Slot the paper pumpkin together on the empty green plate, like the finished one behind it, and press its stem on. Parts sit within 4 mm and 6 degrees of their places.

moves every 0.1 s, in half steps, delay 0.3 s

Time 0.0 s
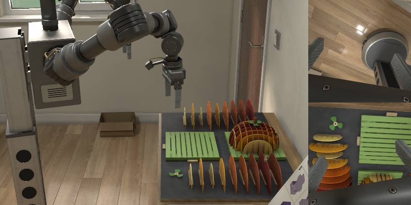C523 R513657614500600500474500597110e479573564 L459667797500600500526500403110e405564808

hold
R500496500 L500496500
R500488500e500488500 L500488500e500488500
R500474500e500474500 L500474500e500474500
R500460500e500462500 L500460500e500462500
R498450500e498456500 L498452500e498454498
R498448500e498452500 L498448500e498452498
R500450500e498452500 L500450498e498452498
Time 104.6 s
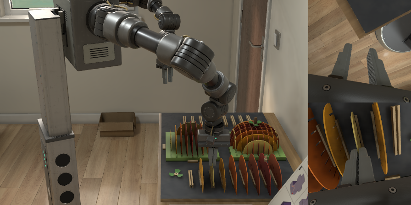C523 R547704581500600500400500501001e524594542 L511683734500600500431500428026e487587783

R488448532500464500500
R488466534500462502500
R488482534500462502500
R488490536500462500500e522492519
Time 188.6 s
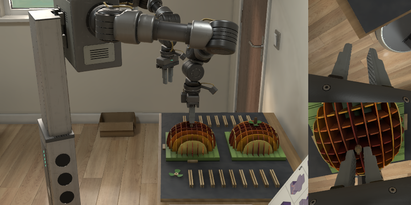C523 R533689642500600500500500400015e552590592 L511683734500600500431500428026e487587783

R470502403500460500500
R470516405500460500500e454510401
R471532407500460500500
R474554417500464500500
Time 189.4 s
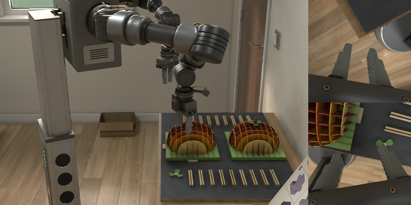C523 R522687609500600501546500411058e537589557 L511683734500600500431500428026e487587783

R478582436500474500500
R487564457500482498500
R493546479500490498500
R500524496
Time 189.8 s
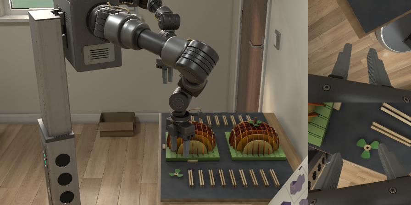C523 R518705595499600500563500422058e526599545 L511683734500600500431500428026e487587783

hold
hold
hold
hold
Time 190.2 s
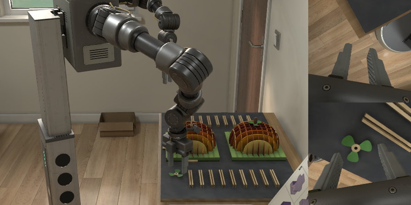C523 R516715589500600499569499428058e523603543 L511683734500600500431500428026e487587783

R500512500
R500524500
R500528500502498500500
R498526500
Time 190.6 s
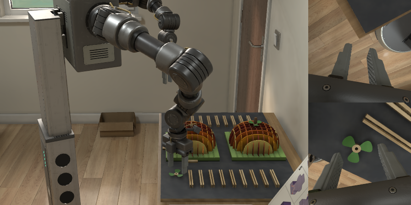C523 R516715589500600499569499428058e523603543 L511683734500600500431500428026e487587783

R500516500
hold
R500500500
R500500500500500500497
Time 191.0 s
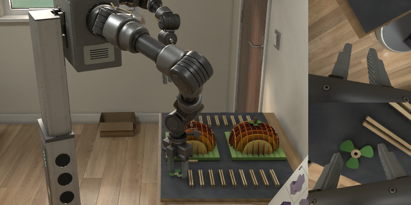C523 R516721589500600500570500429058e524606544 L511683734500600500431500428026e487587783

hold
R500500500500500500497
hold
R500500500500500500497
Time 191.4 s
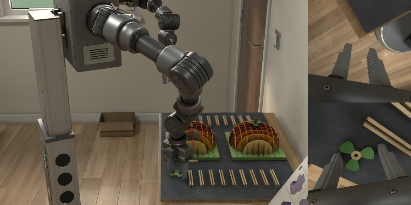C523 R516721589500600500570500429056e524606544 L511683734500600500431500428026e487587783

hold
R500500500500500500497
hold
R498498500500500500497
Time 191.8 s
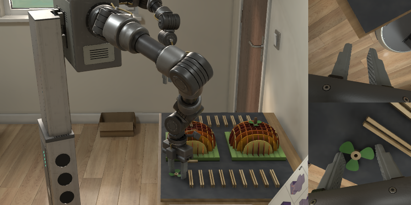C523 R516721589500600500570500429050e524606544 L511683734500600500431500428026e487587783

hold
R500500500500500500497
hold
hold
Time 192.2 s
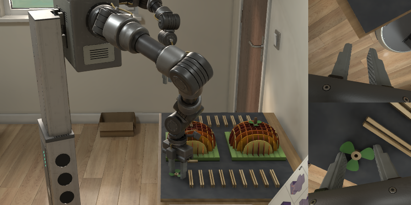C523 R516721589500600500570500429044e524606544 L511683734500600500431500428026e487587783

hold
R500486502500500500497
R501468506500502500500
R507446521500510500500
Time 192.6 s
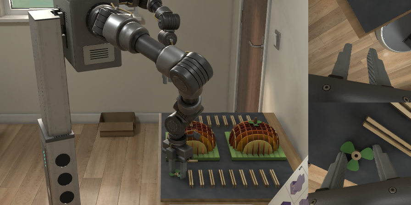C523 R516721589500600500570500429042e524606544 L511683734500600500431500428026e487587783

R511428539500516500500
R516418552498522500497
R519414558498524502500
R519414560500524502500
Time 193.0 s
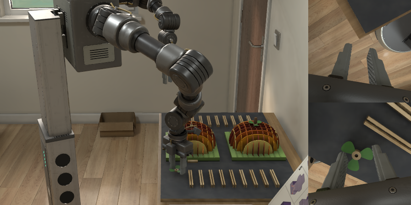C523 R517716590500600501568500427040e523604543 L511683734500600500431500428026e487587783

R520416562500526500500
R520422566498528500497
R523432574498532500500e564458581
R526450581498534502500
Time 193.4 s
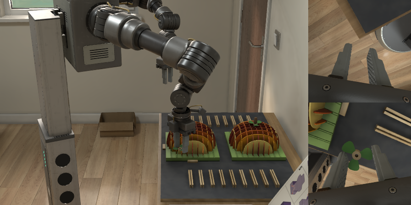C523 R520698602500600501556501417039e530598549 L511683734500600500431500428026e487587783

R527466587500536500500
R527484587500536500500
R526494585500538500497
R526500581500536502500
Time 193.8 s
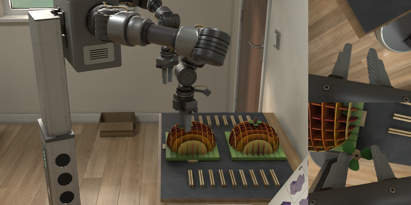C523 R525685616500600500536500407037e542590564 L511683734500600500431500428026e487587783

R523502578500534500500
R516512552500522500500
R507520527500512500500
R503516508
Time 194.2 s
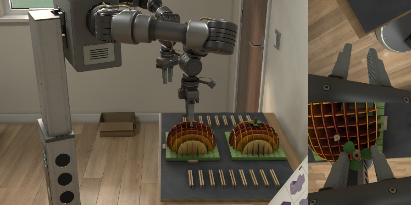C523 R531682633500600500511500401036e550589582 L511683734500600500431500428026e487587783

R500506500502500500497
hold
hold
hold
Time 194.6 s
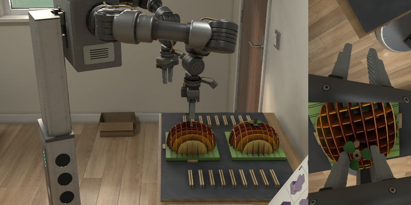C523 R533685641499600499500499400035e552591590 L511683734500600500431500428026e487587783

hold
hold
hold
R500508500
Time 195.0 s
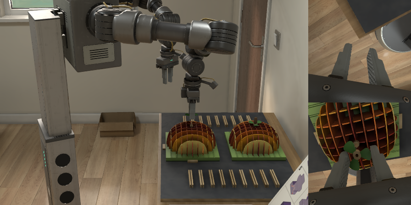C523 R533686641500600500500500400035e552591589 L511683734500600500431500428026e487587783

R500516502
R498524504
R498524504500498498500
R500520502
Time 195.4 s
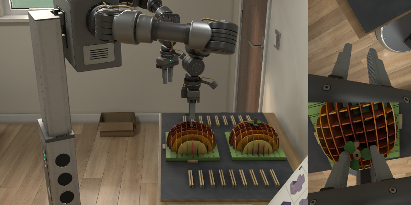C523 R533686641500600500500500400034e552591589 L511683734500600500431500428026e487587783

R500514500
R500508500
R500504500
R500502500
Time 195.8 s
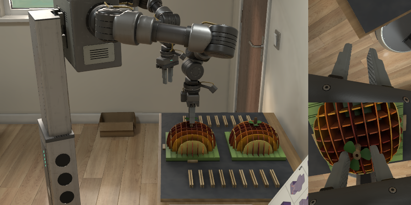C523 R533691642500600500501500400034e551595590 L511683734500600500431500428026e487587783

hold
hold
R500502500500500500497
hold
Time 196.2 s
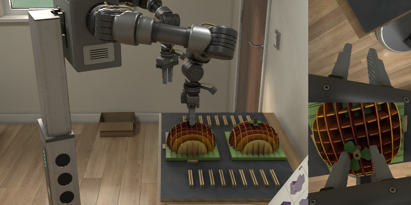C523 R533692642500600500501500400034e551596590 L511683734500600500431500428026e487587783

hold
R500504500
hold
hold
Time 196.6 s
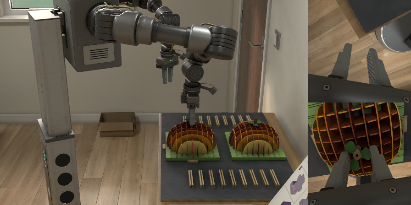C523 R533692642500600500501500400033e551596590 L511683734500600500431500428026e487587783

hold
R498500500500500500497
hold
hold
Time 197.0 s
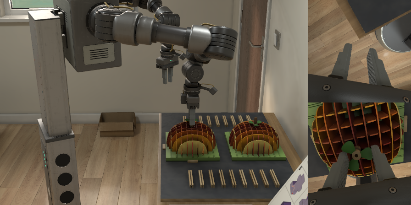C523 R533692641500600500501500400038e551596590 L511683734500600500431500428026e487587783

R500500502500500502497
hold
R500500502500500500500
R500500502500500500508
